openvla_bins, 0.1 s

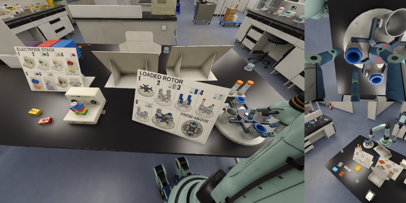R 503 111 463, 0 63 78, 46 -69 56, 80, tips 0 -48 146, 42 24 146, -42 24 146. Base. Head -17 50. Camera 553, 0 -64 -77

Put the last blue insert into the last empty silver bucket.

128 111 133 129 123 122 145 128 128 128 128 128 128 128 128 128 128 128 128 128 128
